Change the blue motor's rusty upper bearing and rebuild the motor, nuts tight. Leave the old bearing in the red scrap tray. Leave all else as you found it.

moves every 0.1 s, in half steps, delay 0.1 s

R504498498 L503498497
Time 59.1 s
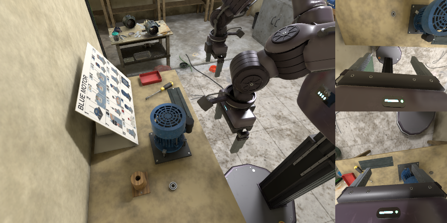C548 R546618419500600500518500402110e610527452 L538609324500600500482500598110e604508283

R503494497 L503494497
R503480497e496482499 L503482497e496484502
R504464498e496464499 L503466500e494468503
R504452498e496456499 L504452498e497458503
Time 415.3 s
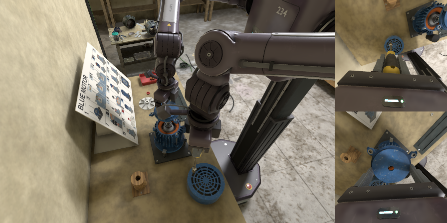C548 R495641376500600500552500585096e504545444 L517612313501600501518499598032e580520280

R505502489
R504500496
hold
hold
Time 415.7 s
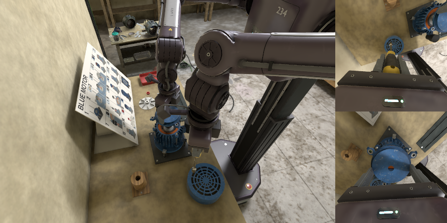C548 R496643372500600500552500585096e504546440 L516612313501600501518499598032e580520280

R503506506
R503518506
R502532504
R501542501
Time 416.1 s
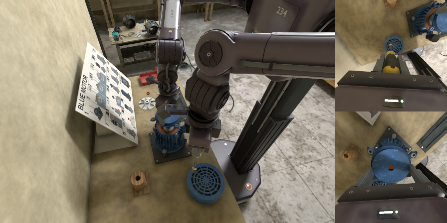C548 R496645372500600500552500585096e504548440 L517612313501600501518499598032e580520280

R503538503
R503526503
R503516503
R503510503
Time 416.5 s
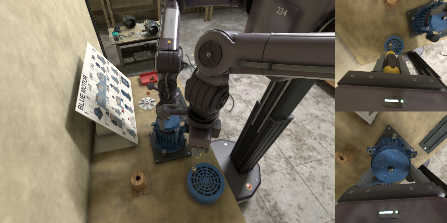C548 R496652372500600500552500585096e504552439 L516612313501600501518499598032e580520280

R502504504
hold
hold
hold
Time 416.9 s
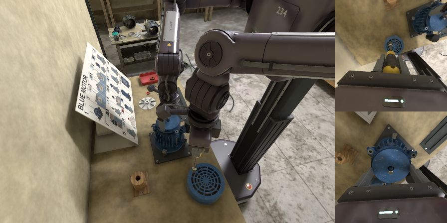C548 R496655372500600500552500585096e504554438 L516612313501600501518499598032e580520280

R501504501
R503510503
R503514503
R503514503
R502512504
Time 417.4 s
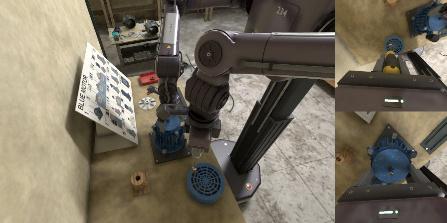C548 R496658372500600500552500585096e504555438 L516612313501600501518499598032e580520280

R500508503
hold
hold
hold
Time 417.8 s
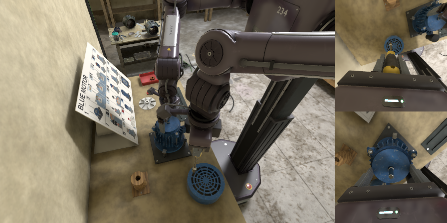C548 R496659372500600500552500585096e504556437 L517612313501600501518499598032e580520280

R500498503
hold
hold
hold
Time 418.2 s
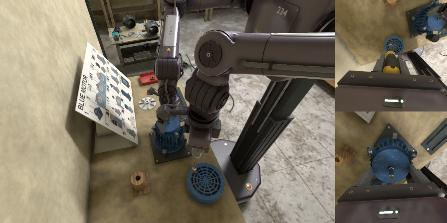C548 R496659372500600500552500585096e504556438 L516612313501600501518499598032e579520280

R503496503
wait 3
R502496504500500500514
R502498504
hold
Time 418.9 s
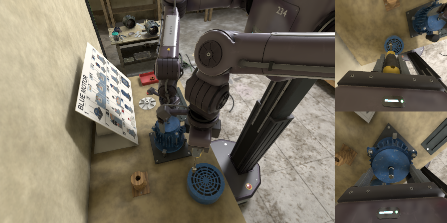C548 R496659372500600500552500585096e504556438 L516612313501600501518499598032e580520280

hold
hold
hold
hold
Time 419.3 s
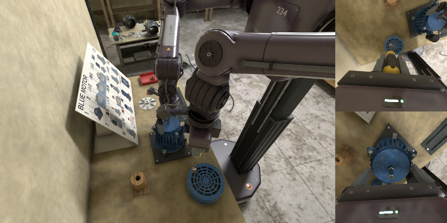C548 R496659372500600500552500585110e504556438 L517612313501600501518499598032e580520280

R503494503
R503482503
R502460504
R502432507500502500460
R499430524500506500460
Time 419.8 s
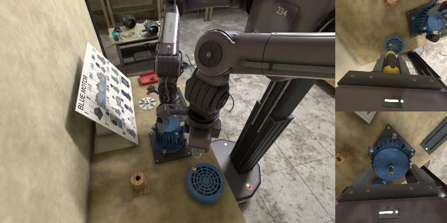C548 R496655372500600500552500585110e504554439 L516612313501600501518499598032e580520280

R493448548500510500460e496464548
R487480578500516500500e498466564
R482510601500522500460e501484575
R479532612500524500460e504504586
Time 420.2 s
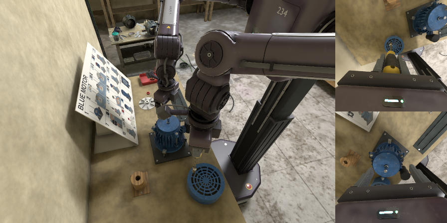C548 R494644381500600500559500581090e503546449 L517612313501600501518499598032e580520280

R481546614500524500460e508530590
R482554609500524500461
R482560607500524500500
R482560604500524500500
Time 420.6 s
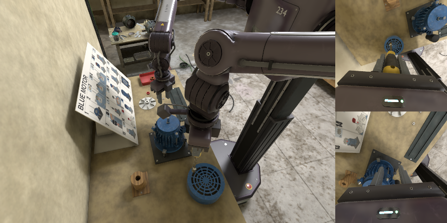C548 R489654406500600500572500569032e505550469 L516612313501600501518499598032e580520280

R482562604500522500500
R482562604500522500500
R482562604500524500500e522524543
R482562601500524500500e521520536
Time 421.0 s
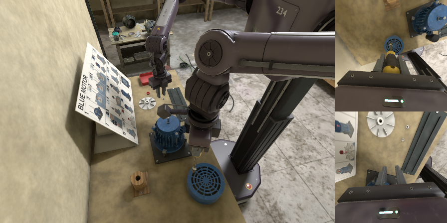C548 R485666425500600500582500557022e511556484 L517612313501600501518499598032e580520280

R482562601501522501500e525526537
R483562602501522501500
R480560602499524501500
R483558597499522501500
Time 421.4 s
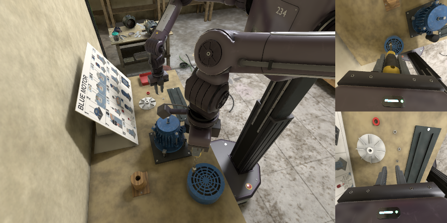C548 R480682451500600501592500540022e516562493 L516612313501600501518499598032e580521280

R485552585500518500500
R489538564500514500500
R493522540501510501500
R498510520
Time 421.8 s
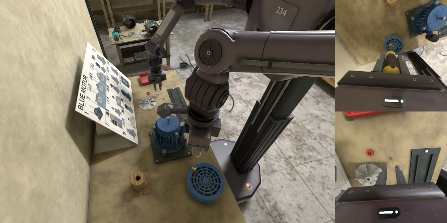C548 R477693468501600500596499527022e520568496 L516612314501600501518499598032e580521280

R500502506
hold
hold
R503498500
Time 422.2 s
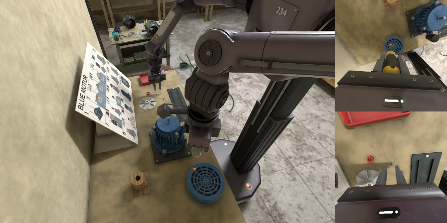C548 R476695472500600501597500524022e520569496 L516612314501600501518499598032e580521280

hold
hold
R503498497
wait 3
R503506500
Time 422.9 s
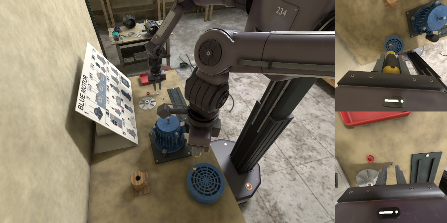C548 R476695472500600501597500524022e520569496 L516612314501600501518499598032e580521280

R503518500
R503532500
R501540499
R501536499
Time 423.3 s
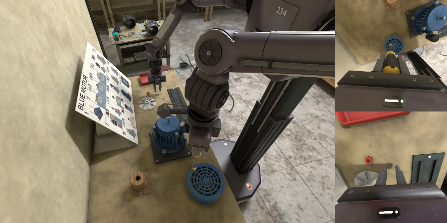C548 R476699472500600501597500524022e519571494 L516612314501600501518499598032e580520280

R503524500
R503510500
hold
hold
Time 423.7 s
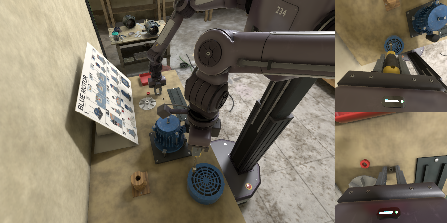C548 R476705472500600501597500524022e518576490 L516612313501600501518499598032e580521280

R503498500500500500478
hold
hold
hold
hold
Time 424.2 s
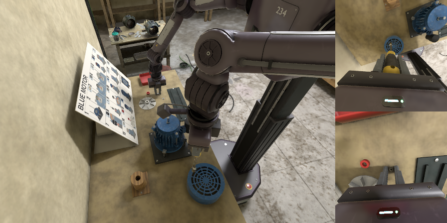C548 R476705472500600501597500524010e518576490 L516612313501600501518499598032e580521280

hold
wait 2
R503484500e496488499
R503470497
R505452480
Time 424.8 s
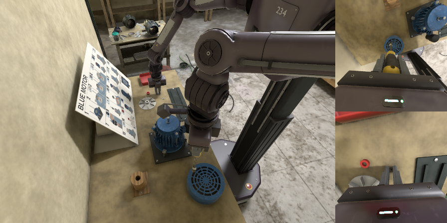C548 R476704472500600501597500524009e518574491 L516612314501600501518499598032e580520280

R513440460500496500500
R519434430500494500500
R526438409500492500500
R528440397500490500500e480478478
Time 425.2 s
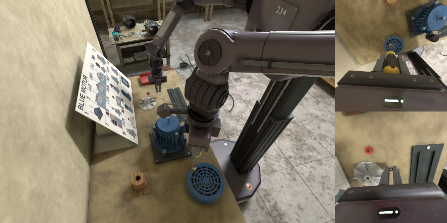C548 R478692463500600500596500526009e519567495 L516612314501600501518499598032e580520280

R528442395499490499500e474478467
R528442395500492500500
R530442396500492500500
R528440397501490499500
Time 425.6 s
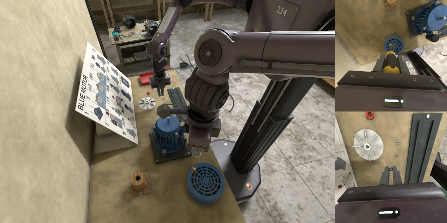C548 R483681443500600500595500532009e515563490 L516612313501600501518499598032e579520280

R527440399501490499500
R528442397500490500500e468482432
R528442397499490499500
R528442397499492499500
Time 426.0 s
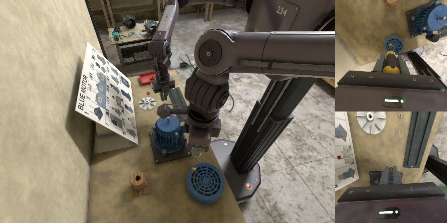C548 R489667417500600500592500540009e508559478 L516612313501600501518499598032e580520280

R528442397500492500500
R530440399500490500500
R528442400500490500500e488478411
R526448406500492500500e492464410
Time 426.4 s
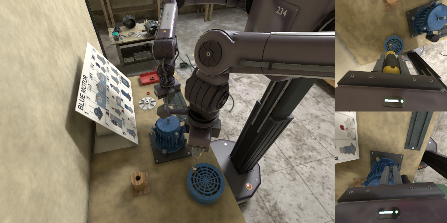C548 R495656397500600500589500545009e504556462 L516612313501600501518499598032e580520280

R524458413500492500500e500450409
R523488423500492500500e507462411
R521518429500494500500e509496421
R519538430497494500500e513526425
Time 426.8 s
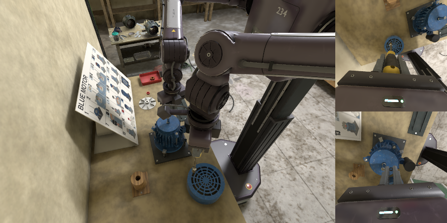C548 R500646375500600501586499552009e504547442 L517612313501600501518499598032e580521280

R519544433497494500500 Le493498502
R514534450499496501500
R509520470499496501500
R507510490
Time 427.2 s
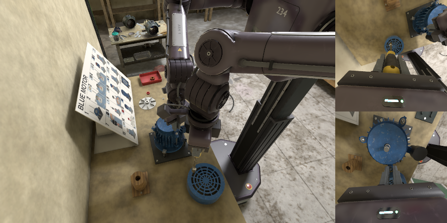C548 R504654361500600500584499555009e507552426 L516611313501600501518499598032e579520280

hold
hold
R501498501
R501498501
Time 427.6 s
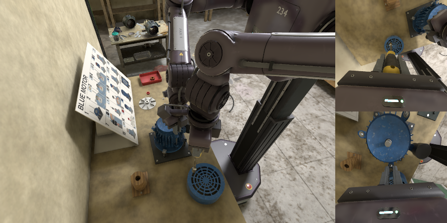C548 R504656358500600500583500556009e508553425 L517612313501600501518499598032e579520280

hold
hold
hold
hold
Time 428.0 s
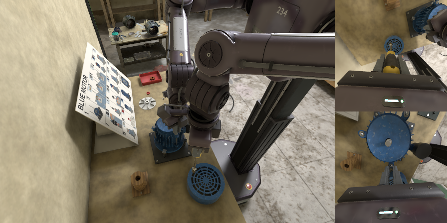C548 R504656358500600500583500556009e508553425 L517612313501600501518499598032e580520280

R500498506
hold
R502498504
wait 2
R503504503
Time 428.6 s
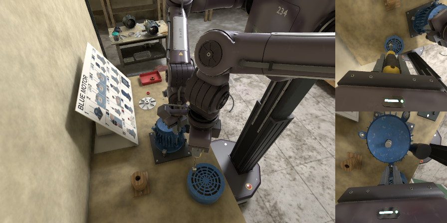C548 R504656359500600500583500556009e508553425 L516612313501600501518499598032e579520280

R503510503
R503514503
R502512504
R502506504
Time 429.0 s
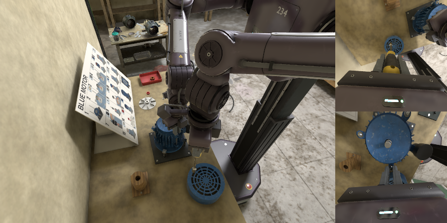C548 R504658359500600500583500556009e508554425 L517612313501600501518499598032e580520280

hold
hold
R502498504500500500513
hold
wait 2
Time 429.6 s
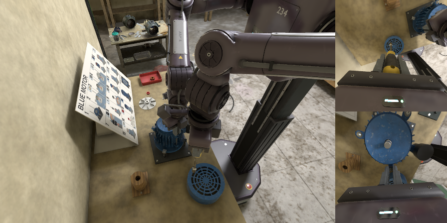C548 R504659359500600500583500556009e508555425 L517612313501600501518499598032e579520280

hold
hold
R501492501
R501480501
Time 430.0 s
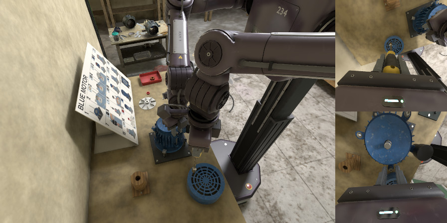C548 R504659359500600500583500556022e508555425 L516612313501600501518499598032e579520280

R500458511500502500500
R499436527500504500500
R494434550500506500500
R488448577500508500500
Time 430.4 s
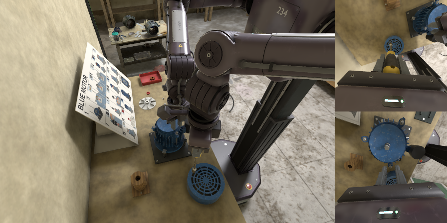C548 R504648362500600500584500554022e506550429 L517612313501600501518499598032e580520280

R483474600500510500500
R482500612500512500500
R482522615500512500500e497504596
R483540611501512499500e503512590
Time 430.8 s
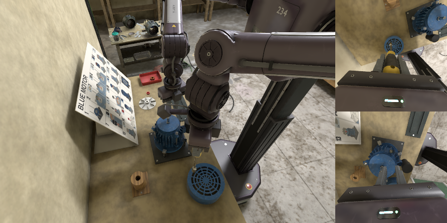C548 R500645384500600500588500547022e503546449 L516612313501600501518499598032e579520280

R483556605501512499500e506520580
R483568600500512500500
R484574595500510500500
R486578594500510500500
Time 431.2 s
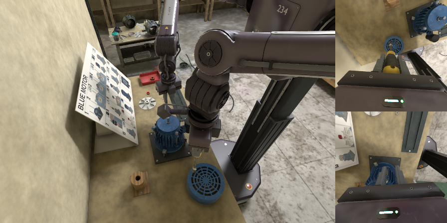C548 R495658406500600500592500539022e505550468 L517612313501600501518499598032e579520280

R486576591500510500500
R487578589500510500500
R485578588500510503500e524546547
R485578588500510503500
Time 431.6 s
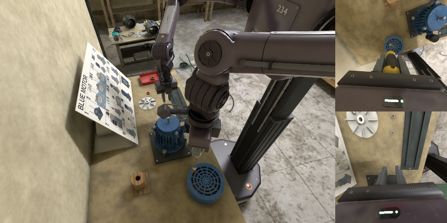C548 R492673424501600500594499533022e509558480 L516612313501600501518499598032e579520280

R487572584500510500500e525544535
R489564575500508500500e523540528
R492552561500508500500
R494534538
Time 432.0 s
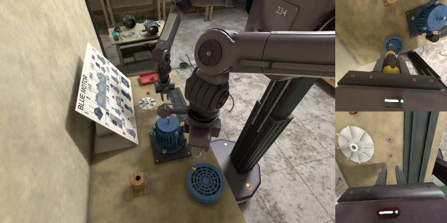C548 R489691444501600500597499526022e515568489 L516612314501600501518499598032e580520280

R496516518
hold
hold
R503498500
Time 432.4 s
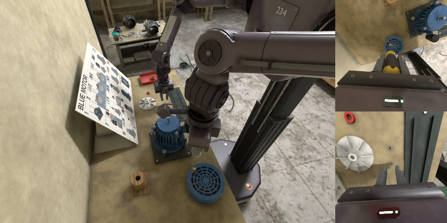C548 R488695447501600500597499524022e516570490 L516612313501600501518499598032e580521280

hold
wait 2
R503500497
hold
hold
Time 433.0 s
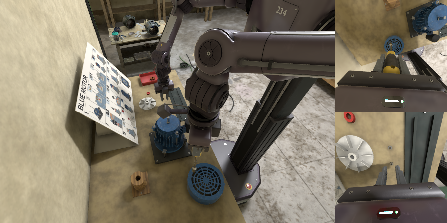C548 R488695447501600500597499524022e516570490 L516612313501600501518499598032e580521280

R503498500
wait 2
R501506501
R501518501
R503532500
